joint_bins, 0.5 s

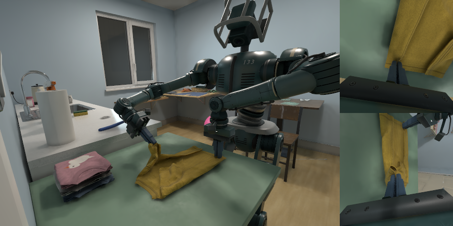R joints 70 38 -76 66 125 -74 6, 538 -126 926, -14 76 -63, -13 62 77, 3. L joints 90 23 -111 115 -99 71 94, 345 50 858, 0 0 -100, 1 -100 0, 3. Torso joints 396. Base. Camera 897 369 1182, -66 -71 -23, -72 69 -5

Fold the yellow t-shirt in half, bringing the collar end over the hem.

128 128 128 128 128 128 128 12 129 133 129 132 129 127 126 12 128 128 128 128
